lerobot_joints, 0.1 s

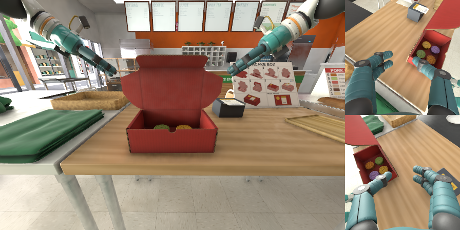R joints 76 66 -52 76 -63 58 -131, 626 -207 223, 36 67 -65, 87 -50 -3, 45, tips 0 -32 145, 12 30 147, -12 31 147. L joints 69 63 -39 78 -72 64 -127, 620 211 222, 37 -67 -64, -86 -51 3, 42, tips 0 31 145, 12 -29 147, -12 -29 146. Torso joints 477. Base. Head 0 22. Camera 201 0 228, 93 0 -38, 0 -100 0
{"right_j1.pos": 75.9, "right_j2.pos": 66.0, "right_j3.pos": -52.2, "right_j4.pos": 76.3, "right_j5.pos": -62.5, "right_j6.pos": 58.3, "right_j7.pos": -130.6, "right_grip.pos": 36, "right_thumb_x.pos": 0.0, "right_thumb_y.pos": -31.8, "right_thumb_z.pos": 145.3, "right_index_x.pos": 11.5, "right_index_y.pos": 30.0, "right_index_z.pos": 146.6, "right_middle_x.pos": -11.5, "right_middle_y.pos": 30.7, "right_middle_z.pos": 146.5, "left_j1.pos": 68.6, "left_j2.pos": 62.9, "left_j3.pos": -38.9, "left_j4.pos": 78.3, "left_j5.pos": -72.1, "left_j6.pos": 63.6, "left_j7.pos": -126.7, "left_grip.pos": 33, "left_thumb_x.pos": 0.0, "left_thumb_y.pos": 30.6, "left_thumb_z.pos": 145.4, "left_index_x.pos": 11.5, "left_index_y.pos": -28.7, "left_index_z.pos": 146.6, "left_middle_x.pos": -11.5, "left_middle_y.pos": -28.7, "left_middle_z.pos": 146.3, "t1.pos": 477.1, "forward.pos": 0.0, "left.pos": 0.0, "turn_left.pos": 0.0, "pan.pos": 0.1, "tilt.pos": 22.1}

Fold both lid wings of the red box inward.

{"right_j1.pos": 75.9, "right_j2.pos": 65.7, "right_j3.pos": -52.2, "right_j4.pos": 75.9, "right_j5.pos": -62.5, "right_j6.pos": 58.4, "right_j7.pos": -130.8, "right_grip.pos": 35, "right_thumb_x.pos": 0.0, "right_thumb_y.pos": -31.8, "right_thumb_z.pos": 145.2, "right_index_x.pos": 11.5, "right_index_y.pos": 29.4, "right_index_z.pos": 146.6, "right_middle_x.pos": -11.5, "right_middle_y.pos": 31.0, "right_middle_z.pos": 146.5, "left_j1.pos": 68.7, "left_j2.pos": 62.9, "left_j3.pos": -38.9, "left_j4.pos": 78.3, "left_j5.pos": -72.2, "left_j6.pos": 63.6, "left_j7.pos": -126.7, "left_grip.pos": 34, "left_thumb_x.pos": 0.0, "left_thumb_y.pos": 30.8, "left_thumb_z.pos": 145.3, "left_index_x.pos": 11.5, "left_index_y.pos": -28.1, "left_index_z.pos": 145.8, "left_middle_x.pos": -11.5, "left_middle_y.pos": -28.5, "left_middle_z.pos": 146.2, "t1.pos": 477.1, "forward.pos": 0.0, "left.pos": 0.0, "turn_left.pos": 0.0, "pan.pos": -0.1, "tilt.pos": 22.1}
